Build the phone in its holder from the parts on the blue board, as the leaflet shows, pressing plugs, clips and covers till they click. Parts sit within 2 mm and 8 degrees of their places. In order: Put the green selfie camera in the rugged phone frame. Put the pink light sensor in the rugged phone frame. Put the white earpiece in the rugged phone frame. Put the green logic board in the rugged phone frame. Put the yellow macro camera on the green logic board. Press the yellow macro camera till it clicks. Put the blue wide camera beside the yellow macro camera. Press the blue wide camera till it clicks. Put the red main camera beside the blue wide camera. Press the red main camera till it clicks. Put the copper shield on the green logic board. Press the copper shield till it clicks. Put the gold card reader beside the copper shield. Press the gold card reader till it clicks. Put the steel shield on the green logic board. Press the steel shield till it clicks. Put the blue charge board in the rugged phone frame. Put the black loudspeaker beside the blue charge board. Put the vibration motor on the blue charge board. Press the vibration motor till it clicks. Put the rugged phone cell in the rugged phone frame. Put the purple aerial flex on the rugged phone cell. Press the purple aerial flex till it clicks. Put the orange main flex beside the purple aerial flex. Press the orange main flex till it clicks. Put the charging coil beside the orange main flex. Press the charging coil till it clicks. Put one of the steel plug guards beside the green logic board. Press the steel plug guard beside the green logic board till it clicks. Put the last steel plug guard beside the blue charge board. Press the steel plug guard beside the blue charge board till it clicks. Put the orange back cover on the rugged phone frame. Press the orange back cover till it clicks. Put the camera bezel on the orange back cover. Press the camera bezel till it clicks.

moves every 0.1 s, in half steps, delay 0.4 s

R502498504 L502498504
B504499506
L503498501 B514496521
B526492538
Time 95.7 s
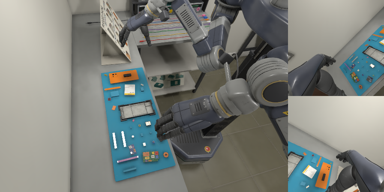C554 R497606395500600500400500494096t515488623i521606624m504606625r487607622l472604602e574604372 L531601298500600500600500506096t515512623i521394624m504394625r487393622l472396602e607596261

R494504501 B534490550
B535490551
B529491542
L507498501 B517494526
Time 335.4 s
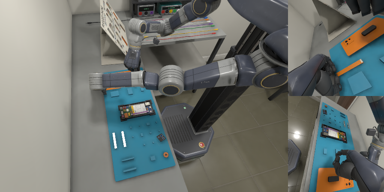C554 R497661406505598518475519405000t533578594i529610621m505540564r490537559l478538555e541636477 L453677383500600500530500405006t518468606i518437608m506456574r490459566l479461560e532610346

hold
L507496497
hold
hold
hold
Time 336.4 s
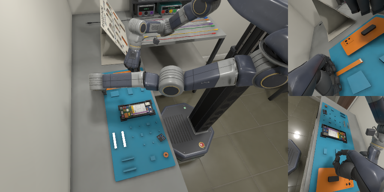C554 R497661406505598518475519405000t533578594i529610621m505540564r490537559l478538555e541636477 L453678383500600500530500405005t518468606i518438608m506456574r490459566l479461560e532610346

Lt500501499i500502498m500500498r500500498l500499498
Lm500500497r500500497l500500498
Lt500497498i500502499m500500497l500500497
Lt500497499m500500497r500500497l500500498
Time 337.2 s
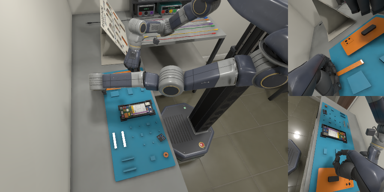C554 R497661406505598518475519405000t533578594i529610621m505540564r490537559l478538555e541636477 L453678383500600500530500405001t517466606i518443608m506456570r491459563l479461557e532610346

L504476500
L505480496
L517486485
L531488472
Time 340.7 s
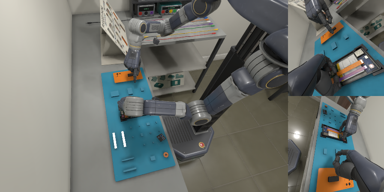C554 R497661406505598518475519405000t533578594i529610621m505540564r490537559l478538555e541636477 L492675348501600493535493406001t517465606i518443608m506456568r490459561l478460555e568648334

Lt500499499i500501500
Lt499500500i500501500
Lt500502500i500498500
Lt500503501i500497500
Lt500502500i499496500m500500501r500500501
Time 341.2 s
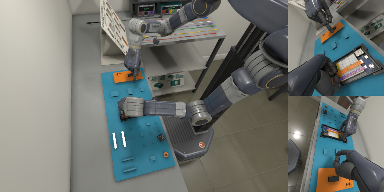C554 R497661406505598518475519405000t533578594i529610621m505540564r490537559l478538555e541636477 L492676348501600493536493407001t517465606i518443608m506456568r490459561l478460555e568648334

Lm500500502r500500502l500500502
L502496499m500500504l500501503
L502490499i500499500m500500502r500500502
L502484499m500500502r500500502
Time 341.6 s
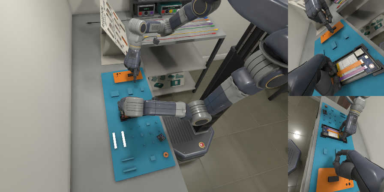C554 R497661406505598518475519405000t533578594i529610621m505540564r490537559l478538555e541636477 L492676348501600493535493407004t517467606i518441608m506456568r490459561l478460555e568648334

L502480499m500500502l501500501
L507480492501498502500
L517486481501494502500m500500502r500501501l501500501
L529492464500488500500
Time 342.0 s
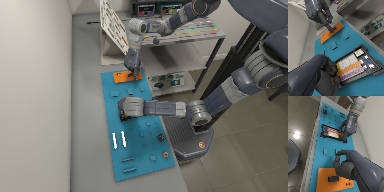C554 R497661406505598518475519405000t533578594i529610621m505540564r490537559l478538555e541636477 L492675348501600493535493407005t517468606i518439608m506457571r490459564l478461558e568648334

L539494448502482499500r500501501
L549494436503480501500
L556494427503476501500
R504500489 L558496423502474499500
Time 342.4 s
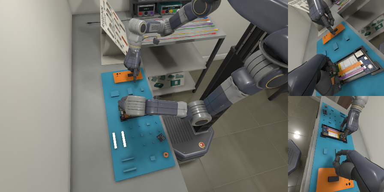C554 R497661406505598518475519405000t533578594i529610621m505540564r490537559l478538555e541636477 L493672347501600493537493407005t517468606i518439608m506457573r490459565l479461559e569648334

R508502470 L559498420502474499500
R512502447 L559498420503474501500
R514502427501502502500e459494466 L559500420503474501500
R517504416e453492458 L560502422503476501500
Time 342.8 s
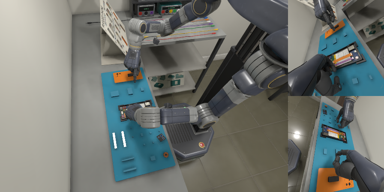C554 R497661405505598518475519405000t533578594i529610621m505540564r490537559l478538555e541636477 L505670331501600495553495416005t517468606i518439608m506457574r490460566l479461559e580652333

R518504413 L560502422503476501500
R516504414 L557502426503476501500
R516504414 L552504433502478499500
R516504423 L542506444502482499500
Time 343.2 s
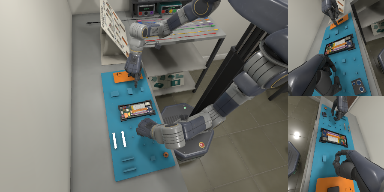C554 R499661393505598518474519405000t533578594i529610621m505540564r490537559l478538555e533635470 L518670314501600498569497428005t517468606i518439608m506457574r490460566l479461559e587654333

R513502440 L534506459500486500500
R509500463 L522504476500490500500
R504500485 L509502491
hold
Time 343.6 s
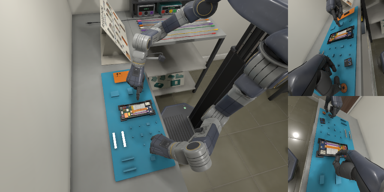C554 R502662376505598519474519405000t533578594i529610621m505540564r490537559l478538555e526634460 L528671300500600500579499439005t517468606i518439608m506457574r490460566l479461559e589654333

hold
hold
hold
hold
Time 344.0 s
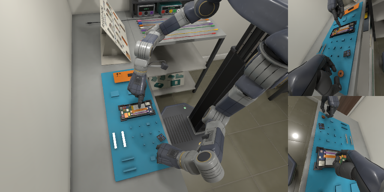C554 R504663367505598518474519405000t533578594i529610621m505540564r490537559l478538555e523633453 L533672294500600501584500446005t517468606i518439608m506457574r490460566l479461559e590654332

R502498504 L502498504
hold
hold
hold
R503514501 Lt500504501i499496500
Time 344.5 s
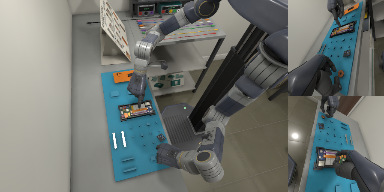C554 R504663367505598518474519405000t533578594i529610621m505540564r490537559l478538555e523633454 L533672294501600500584500445005t517468606i518439608m506457574r490460566l479461559e590654332

R501528502e507504505 Lt500507502i499493500
R501528502500498500500 Lt500507501
R501522502 Lt500504500
R503516501 Lt500501499
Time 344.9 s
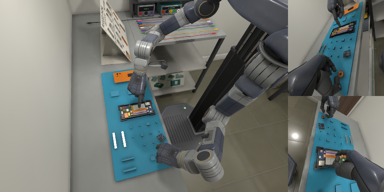C554 R504664367505598518474519405000t533578594i529610621m505540564r490537559l478538555e524634454 L533672294501600500584500445006t517468606i518438608m506457574r490460566l479461559e590654333

R501514502
R501518502
R501526502
R501538502 L498500501
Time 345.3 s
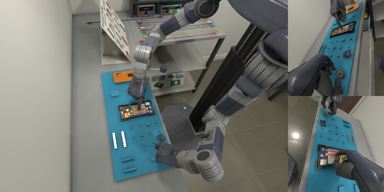C554 R504669367505598518475519405000t533578594i529610621m505540564r490537559l478538555e525634455 L533672294501600500584500445015t517475607i517432608m506457574r490460566l479461559e590654333

R501546502 L497502499
R502546504i499501500 L498506501
R504540503i499502500 L499512503
R503522501i499502500 L497514504
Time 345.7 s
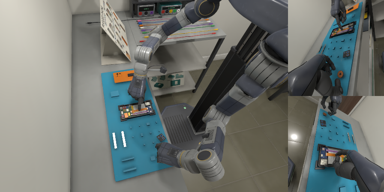C554 R504670367504599514475515404000t533578594i529609621m505540564r490537559l478538555e527636456 L533672295500600500584500445015t517475607i517432608m506457574r490460566l479461559e590654333

R502502499i499501500 L497512504499502503500
R502486499i499502500 L500512500
R502472499 L502510499500500500500
R503460501 L503506501
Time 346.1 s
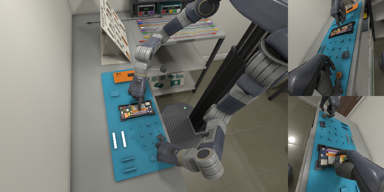C554 R504671367503599510475511404000t533578594i529609621m505540564r490537559l478538555e530638457 L533674296500600500584500445015t517475607i517432608m506457574r490460566l479461559e591655334

R504458503i500499500 L504504503
R504474503 L504502503
hold
hold
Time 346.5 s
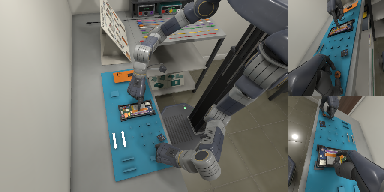C554 R504666367505598517475518405000t533578594i528611621m505540564r490537559l478538555e525634454 L533676295500600500584500445015t517475607i517432608m506457574r490460566l479461559e593655335

R501500502
Lt500496500i500505500
Lt501495500i501505500
Li501505500
Lt500497500i501505500
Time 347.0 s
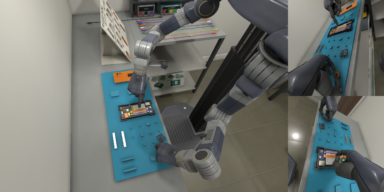C554 R504663367505598518475519405000t533578594i528610621m505540564r490537559l478538555e523633454 L533676296500600500584500445015t517475607i517432608m506457574r490460566l479461559e593655335

Lt499500500i500501500
Lt499501499i500503499m500500499r500500499l500500499
R500498504 Lt500500498i500502498m500500497r500500497l500500498
R497498521e502498517 Lt501498499i501504499l500500497
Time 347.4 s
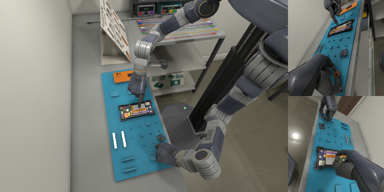C554 R504663367505598518475519405000t533578594i528610621m505540564r490537559l478538555e523633454 L533676296500600500584500445009t518471607i518436608m506457574r490460566l479461559e593655335

R494496543e511502532 Lt501497499m500500497r500500497
R491496564e526506545 L501492502t500498499i500503499m500500497r500499498l500499498
R488496581499500498500e537508553 L501488502r500499498
R486494587e540508554 L501486502
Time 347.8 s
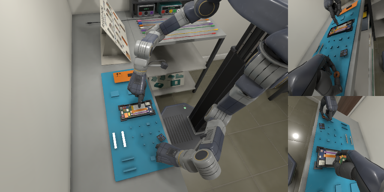C554 R504662368505598518475519405000t533578594i528610621m505540564r490537559l478538555e523633455 L533677296500600500584500445009t517472606i518437608m506457572r490460564l479461558e593655335

R487494588e540506552 L502486504
R486494587e539502548 L494486514500494500500
R487496584 L485488529500488500500
R490496571 L477490549500480500500
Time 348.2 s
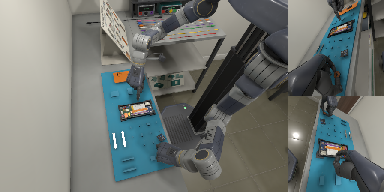C554 R501662380505598518475519405000t533578594i528610621m505540564r490537559l478538555e528634464 L533675296500600500584500445009t518471607i518437608m506457569r490459562l478460556e592655335

R492496553 L470492566500474500500
R496498529 L461494576501470502500
L460496582501468502500
L459498584500466500500
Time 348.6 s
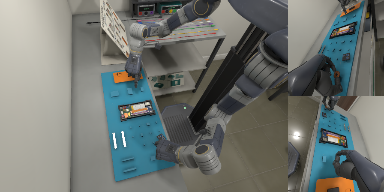C554 R498661401505598518475518405000t533578594i528610621m505540564r490537559l478538555e540636476 L531672300500600500587500451009t518471607i518437608m506457569r490459561l478460556e596655337

L457498585500466500500
L457500585501464502500
L457500585501464502500
L457504585501466502500
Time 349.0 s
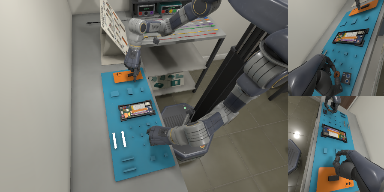C554 R497661406505598518475519405000t533578594i528610621m505540564r490537559l478538555e541636478 L522671317500600500596500471009t518471607i518437608m506457569r490459561l478460556e605655340

L459504584501466502500
L462506578501468502500
L466508568500470500500
L474508552500476500500
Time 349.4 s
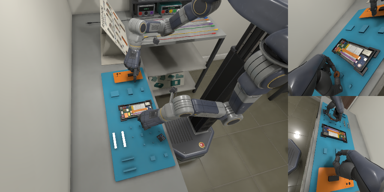C554 R497661406505598518475519405000t533578594i528610621m505540564r490537559l478538555e541636478 L512671336500600500600500497009t518471607i518437608m506457569r490459561l478460556e606655338

L482506537501484502500
L492504520501492502500
hold
hold
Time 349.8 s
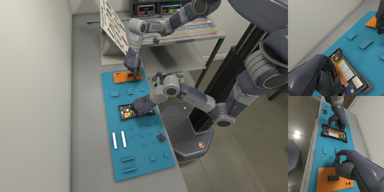C554 R497661406505598518475519405000t533578594i528610621m505540564r490537559l478538555e541636478 L503673352500600499598500520009t518471607i518437608m506457569r490459561l478460556e596655337

hold
hold
hold
R501498497 L503500496
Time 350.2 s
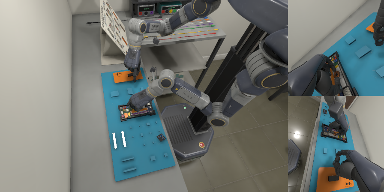C554 R497661406505598518475519405000t533578594i528610621m505540564r490537559l478538555e541636478 L501674356499600500597501525009t518471607i518437608m506457569r490459561l478460556e595655337

hold
hold
hold
L502504499
L502508499501500502500
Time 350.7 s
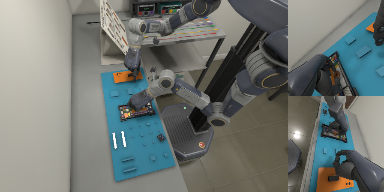C554 R496660406505598518475519405000t533578594i528610621m505540564r490537559l478538555e541635477 L502674355499600500597501525009t518471607i518437608m506457569r490459561l478460556e595655337

L502508499
L502506499501500502500
hold
hold
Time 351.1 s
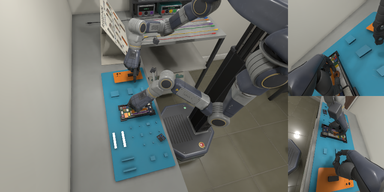C554 R496660406505598518475519405000t533578594i528610621m505540564r490537559l478538555e541635477 L501675355499600500597501525009t518471607i518437608m506457569r490459561l478460556e596655337

Lt500499500
Li500501500
Lt500501500i500499500
Lt500503500i500498500
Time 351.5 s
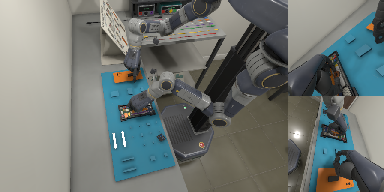C554 R496660406505598518475519405000t533578594i528610621m505540564r490537559l478538555e541635477 L501676355498600500597502525009t518471607i518437608m506457569r490459561l478460556e596655337

Li500497500
Lt500501500
Li500498500m500500502r500500502l500500501
L503492501
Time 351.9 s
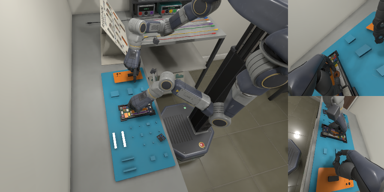C554 R496660406505598518475519405000t533578594i528610621m505540564r490537559l478538555e541635477 L501676355498600500597502525010t518472607i518437608m506457569r490459561l478460556e596655337

L503486501m500500502
L502482499m500500502r500500502l501501502
L502482495m500500503r500500502l501501502
L495484476500498500500r500500502l501501502
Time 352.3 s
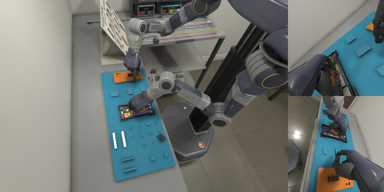C554 R496660406505598518475519405000t533578594i528610621m505540564r490537559l478538555e541635477 L502676355498600500597502525013t518473607i518434608m506457570r490459563l478460556e596655337

R505500496 L485486451m500500502r500500502
R507500477 L478488426500498500500l500500501
R510502451 L472492409500496500500l500500501
R513504425 L469496399499496498500
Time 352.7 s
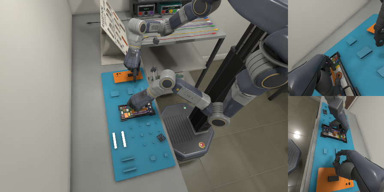C554 R496660406505598518475519405000t533578594i528610621m505540564r490537559l478538555e541635477 L501672355498600500597502525013t518473607i518434608m506457573r490459565l479461558e595655337

R517504407500502500500e451492453 L468498398499496498500
R518504400 L469502399500496500500
R517504403 L470504406500496500500
R516504419 L475506421500496500500
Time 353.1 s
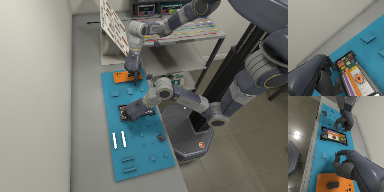C554 R498661399506598518475519405000t533578594i528610621m505540564r490537559l478538555e539636475 L496670338499600500596501527013t518473607i518434608m506457574r490460566l479461559e592655337

R513502440 L482508440
R508500470 L491504469498498501500
R503498492
hold
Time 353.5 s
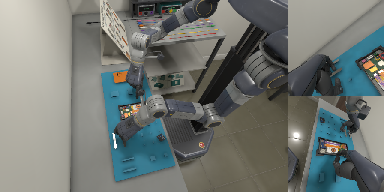C554 R502662376506598519474519405000t533578594i528610621m505540564r490537559l478538555e526634460 L488672315500600500595500530013t518473607i518434608m506457574r490459566l479461560e583653334

hold
R503500501
hold
hold
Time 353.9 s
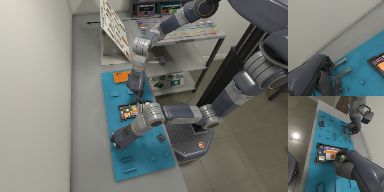C554 R502662372506598518474519405000t533578594i528610621m505540564r490537559l478538555e525633457 L487672311500600500595500531013t518473607i518434608m506457574r490459566l479461560e581653333

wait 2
R500514500501500502500
R500528500
R501528502 L501500502
R503522501
R503516501
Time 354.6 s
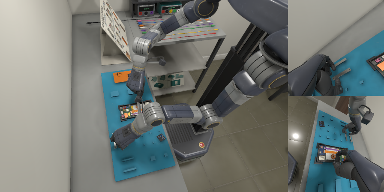C554 R502663372506598518474519405000t533578594i528610621m505540564r490537559l478538555e525634457 L487672311500600500595500531013t518473607i518434608m506457574r490459566l479461560e581653333

R501514502 L503498501
R501518502e501500502
R503526501502500499500
R503536501
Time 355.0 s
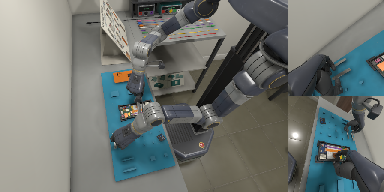C554 R502669372505598518474519405000t533578594i528610621m505540564r490537559l478538555e528636458 L487672311500600500595500531013t518473607i518434608m506457574r490459566l479461560e581653333

R503544501i501501500
R501544502
R503540501
R504522500
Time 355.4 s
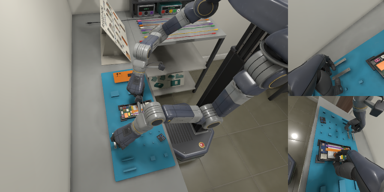C554 R502670372504599515474516405000t533578594i528609622m505540564r490537559l478538555e530637459 L487672311500600499595500531013t518473607i518434608m506457574r490459566l479461560e581653333

R504502500
R504484498i499502500
R504470498
R504460500
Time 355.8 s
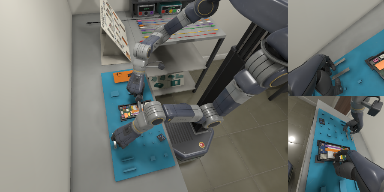C554 R502671372504599510473511404000t533578594i530609622m505540564r490537559l478538555e532638460 L487672312500600499595500531013t518473607i518434608m506457574r490459566l479461560e581653333

R505458502i500499500
R504474503
hold
hold
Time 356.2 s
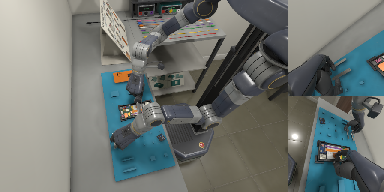C554 R502668371506598517474518405000t533578594i529611621m505540564r490537559l478538555e527636458 L487673310500600500595500531013t518473607i518434608m506457574r490459566l479461560e581653333

hold
R485502487490500503500
R468506475478500506500
R461518470475500508500
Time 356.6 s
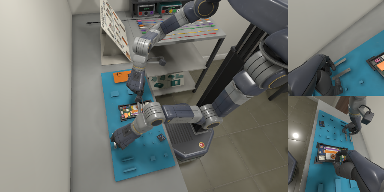C554 R502662372505598519474519405000t533578594i529610621m505540564r490537559l478538555e524633457 L487672311500600500595500531013t518473607i518434608m506457574r490459566l479461560e581653333

R465526473477500507500e519514502
R479518484485500505500
hold
hold
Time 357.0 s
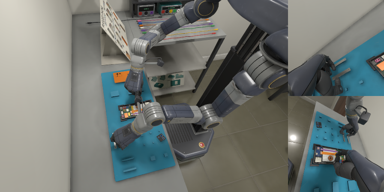C554 R497664368503600509474509404000t533578594i529610621m505540564r490537559l478538555e527636457 L487672311500600500595500531013t518473607i518434608m506457574r490459566l479461560e581653333

hold
hold
R502514499
R502528499
